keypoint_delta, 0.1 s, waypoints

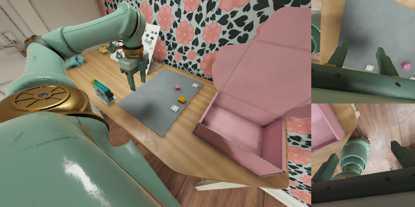R 412 194 -19, 0 100 0, 66 0 -75, 110. L -75 280 359, -1 100 -1, 55 1 84, 58. Base. Head 49 49. Camera 424, 0 75 66, 100 0 0

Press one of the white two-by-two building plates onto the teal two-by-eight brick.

R501501500 L552516491500500500501500499 B500500500
